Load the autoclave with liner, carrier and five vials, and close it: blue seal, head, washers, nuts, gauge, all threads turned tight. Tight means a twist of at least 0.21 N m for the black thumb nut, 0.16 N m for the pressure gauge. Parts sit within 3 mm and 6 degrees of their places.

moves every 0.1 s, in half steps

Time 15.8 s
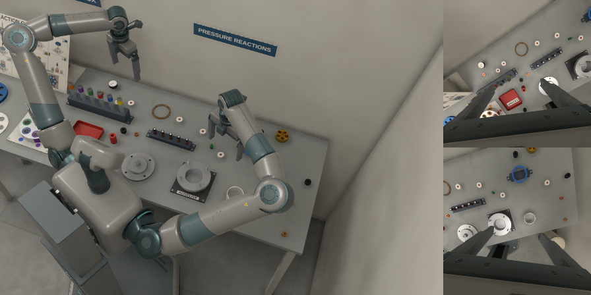C556 R526827471500600499573500432128e558774394 L424822561500600500573500432128e344756529

R499498498 L499498498
B501496504
B505485513
B509471525
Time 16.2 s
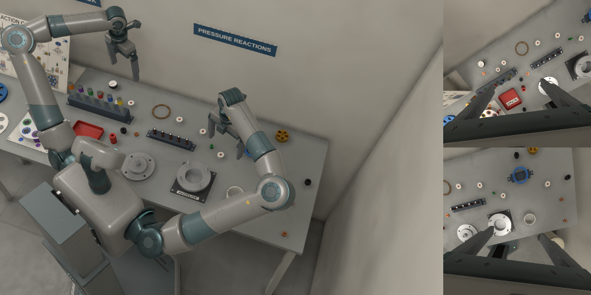C556 R527826473500600499575499434128e560774395 L422822560500600500575499434128e345756527

B514458536
B517448544
R504500494 B520442548
B520442549
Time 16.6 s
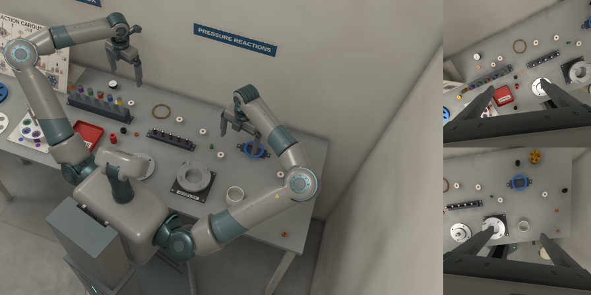C556 R541827477500600499583500444128e580774404 L426822551500600500583500444128e351756510

B519447546
B516455540
B512466531
B507479519
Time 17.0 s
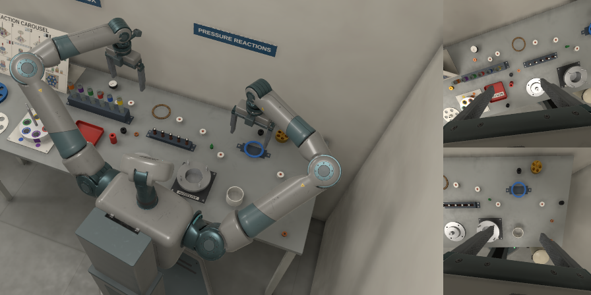C556 R550827484500600499588500453128e598774417 L428822544500600500588500453128e358756494

hold
hold
hold
hold
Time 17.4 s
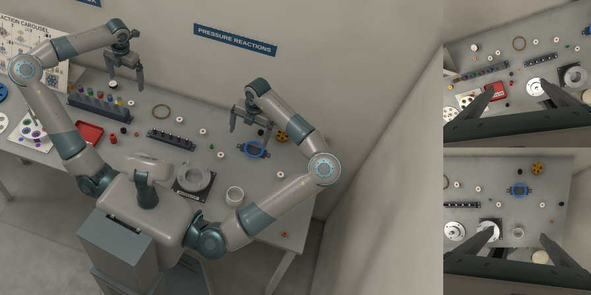C556 R548826484500600499589499454128e600774418 L426822544500600500589500454128e358756493

hold
hold
hold
L499498496
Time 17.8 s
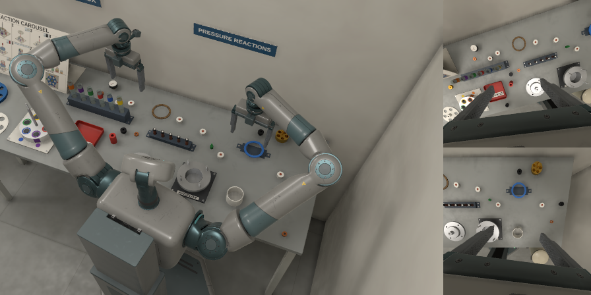C556 R549827484500600499588500453128e600774418 L427822544500600500589500454128e359756493

hold
R500498498
hold
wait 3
L495498497
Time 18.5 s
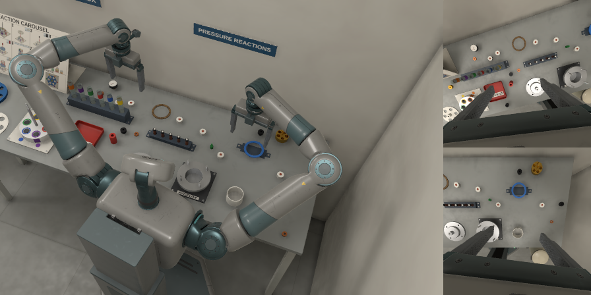C556 R549826484500600499588500453128e600774418 L427822544500600500589500454128e359756493

L491498498
L485496497502498498500
L479496497
L472496496501496496500e479508488
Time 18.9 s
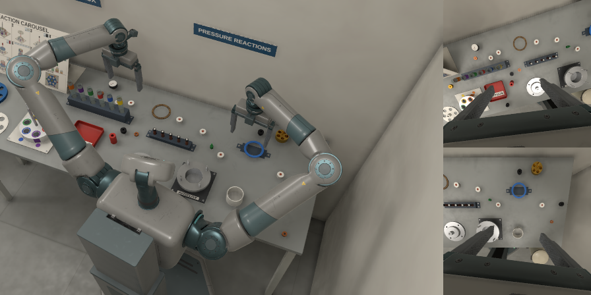C556 R549827484500600499588500453128e600774418 L424822544501600500589499454128e356757492

L467498497501496496500e476508485
L462498496501496494500e470512484
L458500495501496494500e464516483
L454502494501496494500e459520482
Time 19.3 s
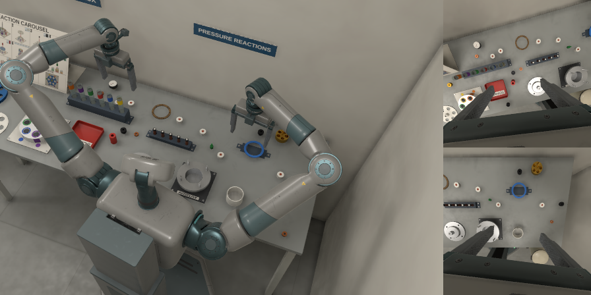C556 R549826484500600499589500453128e600774418 L418822544505600501590496456128e351759489

L449504493501494494500e456524479
L447506491500494492500e454530477
L445510492500496490500e450534476
L444514490498496490500e448540477
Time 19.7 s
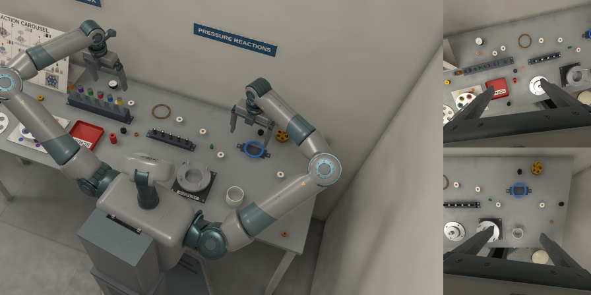C556 R549826484500600499588500453128e600774418 L409824543510600501591491459128e342764484

L446518487497498488500e446544479
L448524485497498488500e446550479
L451528484499498486500e444556480
L455532483497500486500e445562481
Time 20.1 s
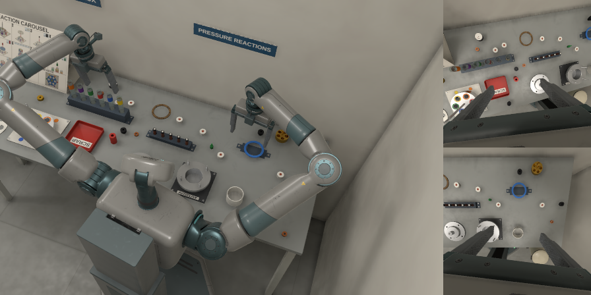C556 R549826484500600499589500453128e600774418 L400828541518598500590484460128e332773480

L461536482497502484500e448568485
L467542483497504484500e452572488
L475546481497506484500e455578491
L484550481497508484500e459582499
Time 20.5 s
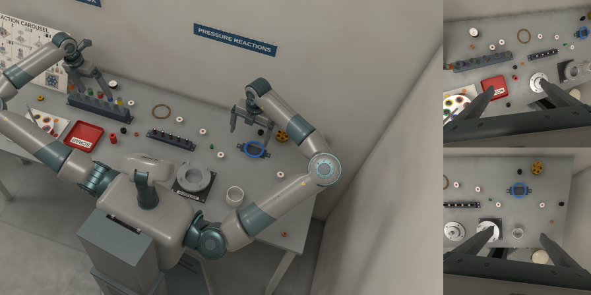C556 R549827484500600499588500453128e600774418 L394835539527596497587474459128e323786477

L494550481496510482500
L504552481496512482500
L516554480496516482500e477590517
L527554482496518482500e485592526
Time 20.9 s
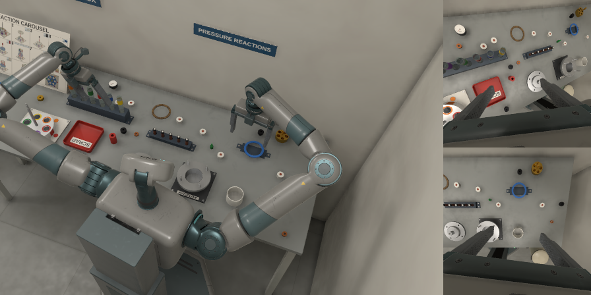C556 R549826484500600499588500453128e600774418 L395845536537593493581464453128e317801478

L537552482498522482500e490594531
L547550481499524484500e498592539
L555546480499526484500e506590546
L565542479501528485500e514592556
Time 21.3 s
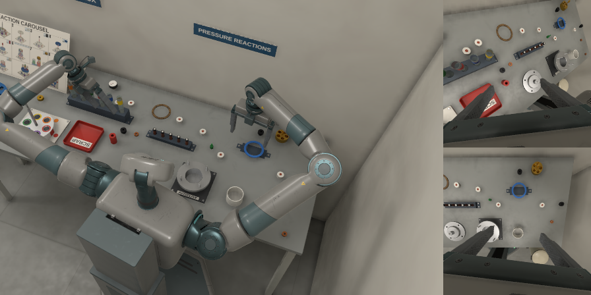C556 R549826484500600499588500453128e600774418 L403853533545588486569456443128e316816483

L571536478501532485500
L579530478503534487500
Re498500502 L583526476504536489500e540568571
L587520475506536490500e545558574
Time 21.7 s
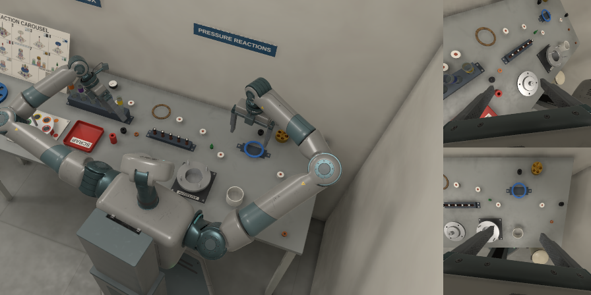C556 R549827484500600499588500453128e600774418 L416859530548585479554452431128e320829493

L588514472508538492500e554546576
L594510469509540494500e561536581
L590506470511540495500e564526578
L585502469511540495500e568514575
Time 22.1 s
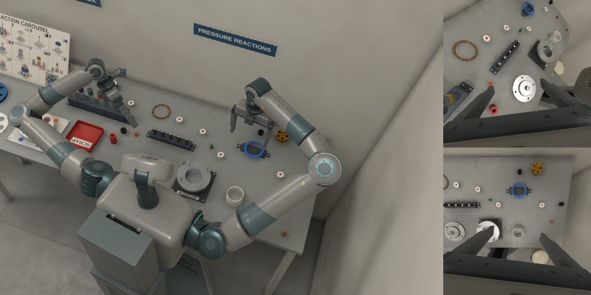C556 R549827484500600499588500453128e600774418 L431861526545585472535455418128e330835506

L582498465514540497500e571502572
L578494464514538499500e570494568
L574492463517538502500e574484568
L568490465517538504500e576476565
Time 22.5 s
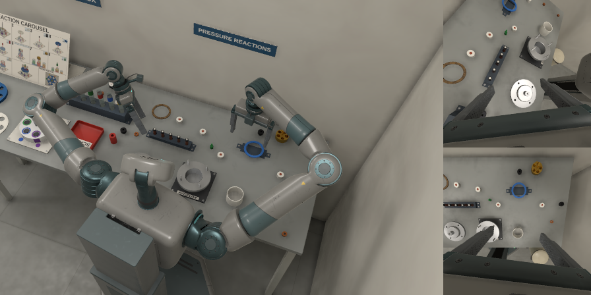C556 R549827484500600499588499453128e600774418 L444861520538587470515462409128e341835518

L562490466518538506500e575466561
L556490465518536506500e575460551
L550490466518534508500e570454546
L544490468520532508500e570448540
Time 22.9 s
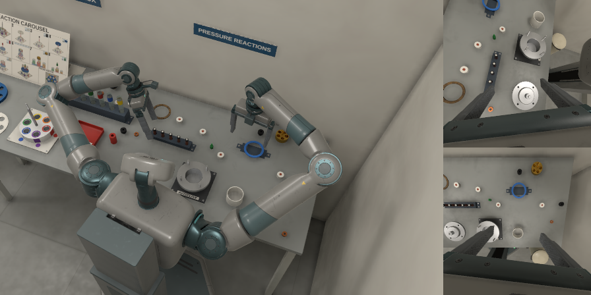C556 R549826484500600499588500453128e600774418 L453859515528592472496472404128e354829527

L539490471521530510500e569448536
L535488474521528510500e564448531
L530490477519528510500e563444525
L524490478519526510500e560442520
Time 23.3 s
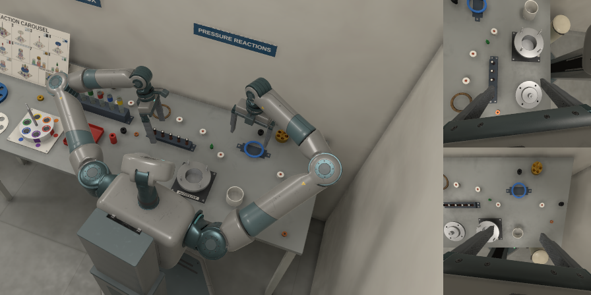C556 R549826484500600499588500453128e600774418 L459858511518596479481483403128e365819532

L518490482519524510500e554444515
L515490484517520511500e549444510
L512492487517518511500e546446506
L510492488517518511500e544448505
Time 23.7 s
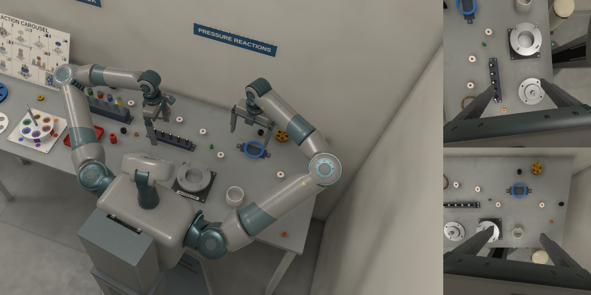C556 R549827484500600499588500453128e600774418 L461857509510599488470491405128e373810534

L508492490515516511500e540452504
L506492490514514509500e535456500
L505494493512510508500e530460497
L503494495510510508500
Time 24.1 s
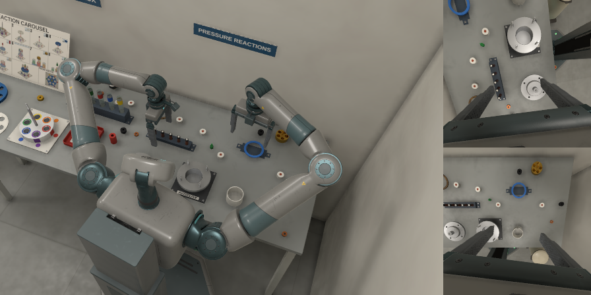C556 R549827484500600499588500453128e600774418 L463856507504600495463497407128e379802534

L501494496510508506500e522472497
L499496496508508507500
L499496496
L500496498505504503500e512488499
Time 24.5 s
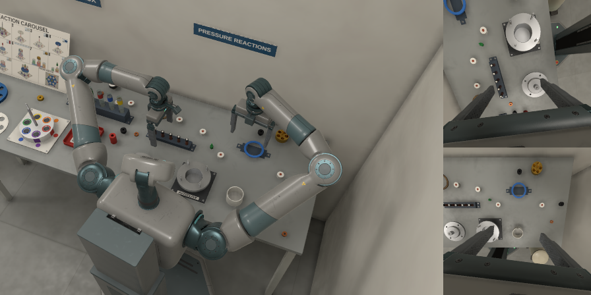C556 R549827484500600499588500453128e600774418 L463855507500600499459499409128e382797534

hold
L500498498
hold
hold
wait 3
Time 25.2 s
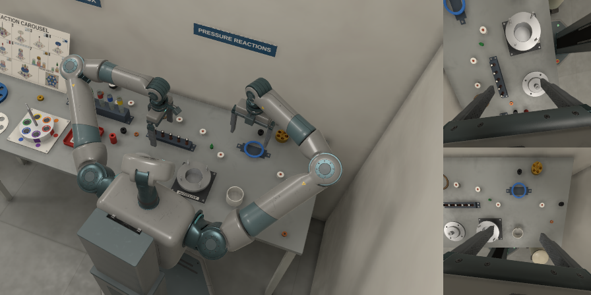C556 R549827484500600499588500453128e600774418 L463855507500600500459500409128e383796534

L499496496
hold
hold
hold
R520500489500504500500 L519500485500500500486
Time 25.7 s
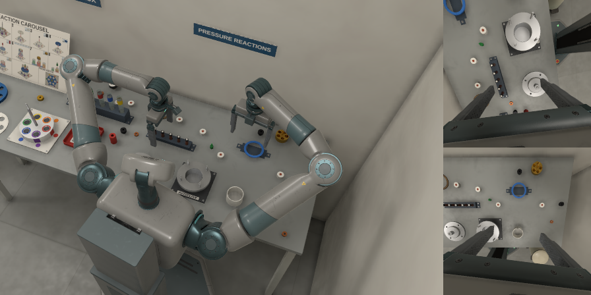C556 R549826484500600499588500453128e600774418 L463855507500600500459500409128e383796534

R543504480500508500500 L541506473500500500472
R571516470500512500500 L570516456
R592530463500514500500 L588526444500500500486e612484514
R604540459500518500500 L601534437e630488512
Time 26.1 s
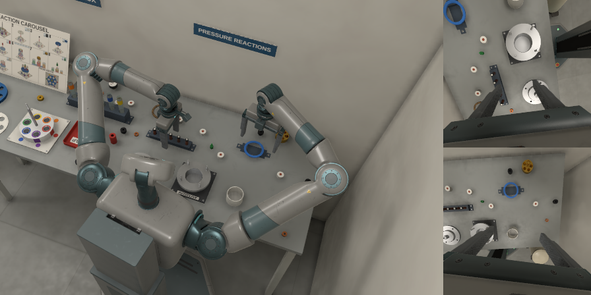C556 R559829481500600499586500449128e605778411 L472857501500600500459500409086e395794536

R609548457500518500500 L604540434e639492506
R609550457500520500500 L606546432e644500501
R609552457500520500500e541554427 L608546431
R609552457500520498500e535552429 L608546431
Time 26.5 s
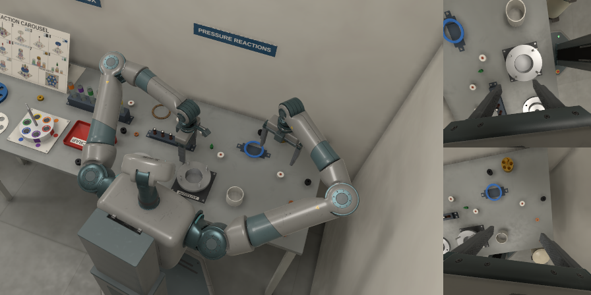C556 R580838473499600499579500438128e613787399 L492866489499600500459500409086e419792536

R609552457500518498500e532552430 L606546432
R609552457500518498500e529554434 L606546432
R609552457500518498500e525554435 L604546434
R607552458500520498500e521552438 L606548434
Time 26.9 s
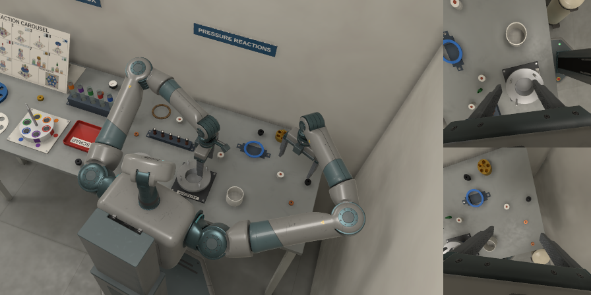C556 R599848466499600499572500430128e618796387 L511874478499600500459500409086e443794532

R607550458500520498500e516548443 L604548434
R602546459500518498500 L604548434
R592544463500516498500 L602548434
R577536469500514498500 L597548438
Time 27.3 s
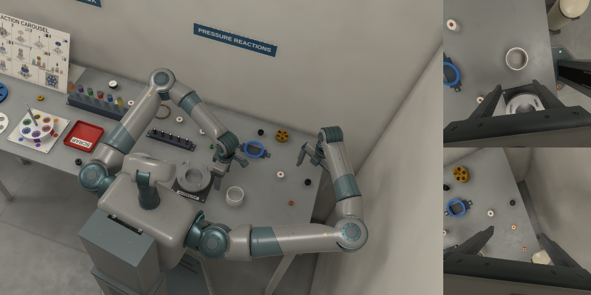C556 R616856459499600499564500423128e621804377 L528882467499600500459500409086e464800524

R560528476502512498500 L592544443
R535516484 L576536453
L559528462
L534516476
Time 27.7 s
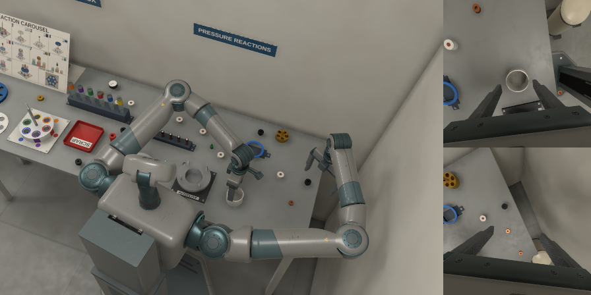C556 R623859457500600500561500420128e622808373 L541888459499600500459500409086e478805516

hold
R496496501500500500500
hold
hold
hold
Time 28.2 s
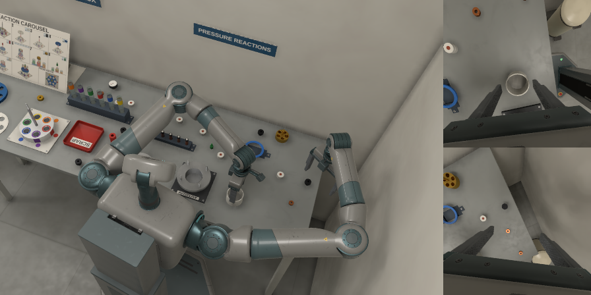C556 R623859457500600500561500420128e622808373 L543889458500600500459500409086e480806514

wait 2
R496496499 L496498501
R494494499
hold
R496496499
hold
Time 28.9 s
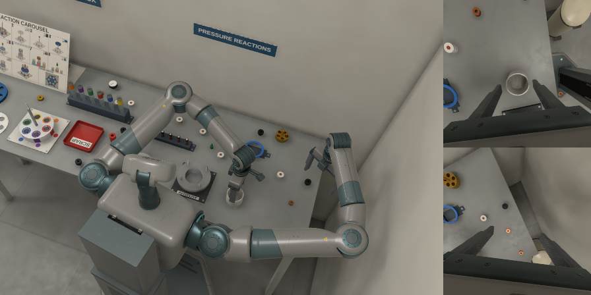C556 R622859457500600500561500420128e622807374 L542889458500600500459500409086e480806514

hold
L494510499
L492524500e502510502
L490532500
L494528501
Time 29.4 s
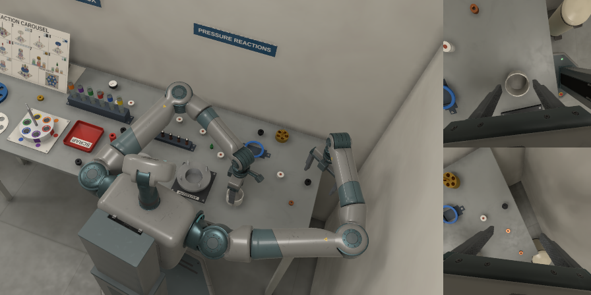C556 R622859457500600500561500420128e622807373 L542892459500600500459500409086e480807515

L496520499
L498512498500500500479
hold
hold
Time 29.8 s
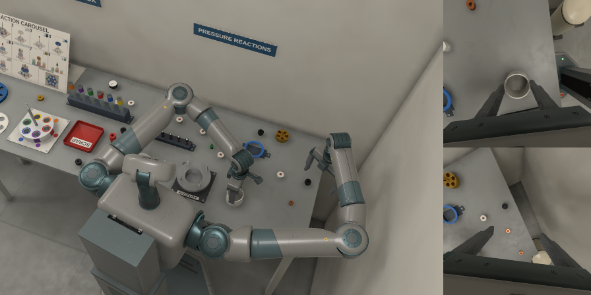C556 R622859457500600500561500420128e622807373 L542895459500600500459500409071e481809515

hold
L496496501
L490476502500498500492
L479452509
L457424518
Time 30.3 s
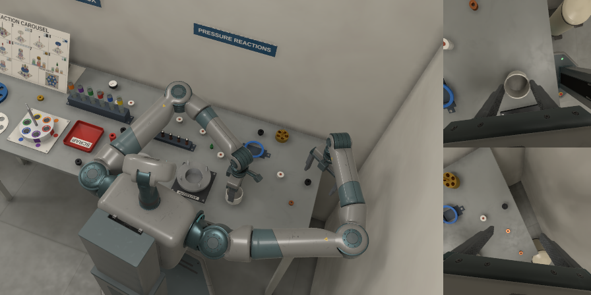C556 R622859457500600500561500420128e622807373 L540891459500600500459500409071e479807515

L432410527
L412404536
L402404540e405438542
L399406543e398442539
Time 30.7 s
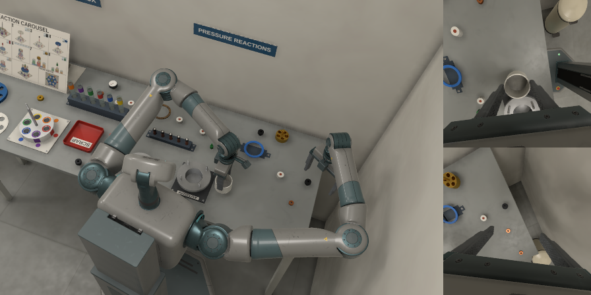C556 R622859457500600500561500420128e622807373 L526875465501600500459500409071e466798522

L399412543e395448535
L395438544e394468538
L393470544e396488539
L398508541e403512544
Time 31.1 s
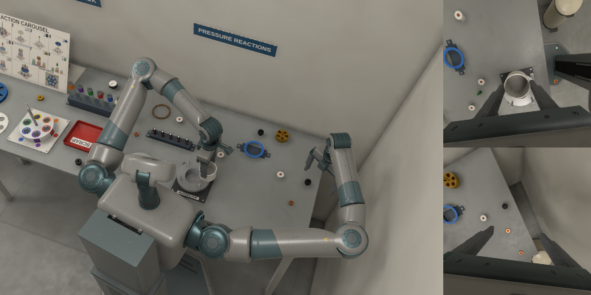C556 R622859457500600500561500420128e622808373 L509866473500600500459500409071e448791528

L410538536e421530540
L432554527e446540532
L453556519e466540524
L474540510e485528514
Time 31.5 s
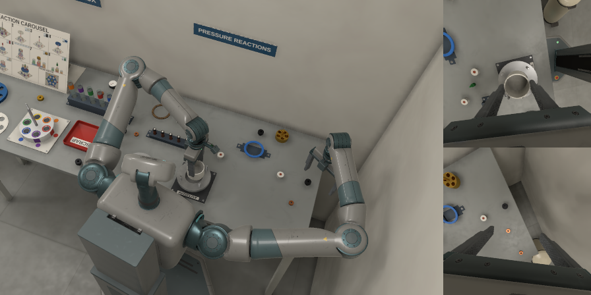C556 R622859457500600500561500420128e622808373 L498875478500600500459500409071e437796534

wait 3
L498498498
hold
L498500498
L495504497
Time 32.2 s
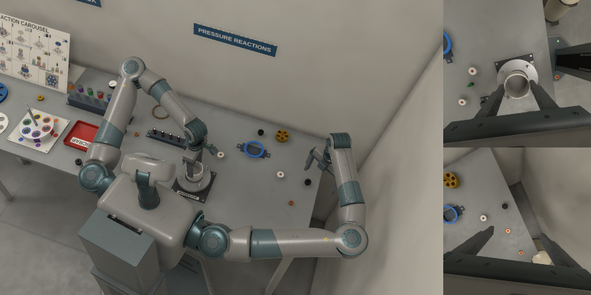C556 R622859457500600500561500420128e622808373 L498876478500600500459500409071e436797535

L495510497
L496514499
L496516499
L496518499
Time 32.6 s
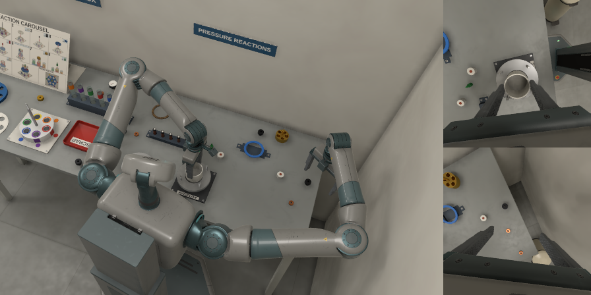C556 R622859457500600500561500420128e622808373 L497879478500600500459500409071e436799535

L498522498
L498532498
L498540500
L498546498
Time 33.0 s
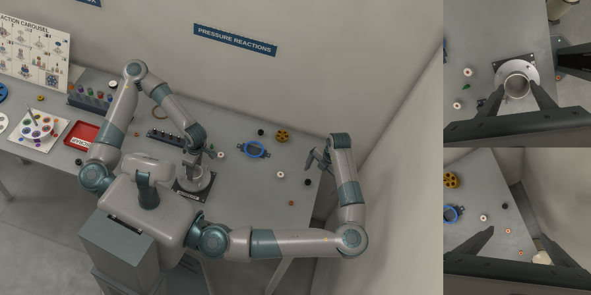C556 R622859457500600500561500420128e622808373 L497884478500600500459500409071e438802536

L498542500
L498532498
L498518498
hold
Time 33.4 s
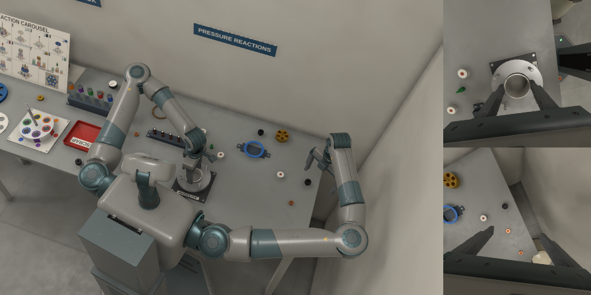C556 R622859457500600500561500420128e622808373 L497890478500600500459500409071e439807537

hold
hold
R491500523500496500483 L498500498500500500510
R484502549500492500466 L498496498500500500509
